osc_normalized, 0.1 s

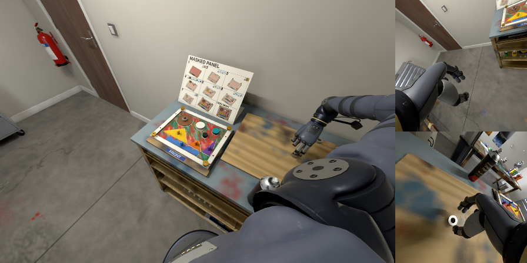R 203 -642 936, -1 0 -100, -23 97 0, 43, tips 15 18 124, 24 76 126, 6 76 125, -10 40 66, -22 39 60. L 375 482 1241, 0 0 -100, -94 34 0, 34, tips 15 -22 124, 24 -72 126, 6 -71 125, -10 -40 66, -22 -39 60. Base. Head -30 49. Camera 117 -39 1498, 57 -33 -75, -50 -87 0

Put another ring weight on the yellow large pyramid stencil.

[-0.002, 0.003, -0.057, -0.003, -0.006, 0.000, 0.10, 0.000, 0.000, 0.000, 0.000, 0.000, 0.000, 0.000, 0.000, 0.000, 0.000, 0.000, 0.000, 0.000, 0.000, 0.000, 0.000, 0.000, 0.000, 0.000, 0.000, 0.000, 0.29, 0.000, 0.000, 0.000, 0.000, 0.000, 0.000, 0.000, 0.000, 0.000, 0.000, 0.000, 0.000, 0.000, 0.000, 0.000, 0.000, 0.000, 0.000, 0.000, 0.000]
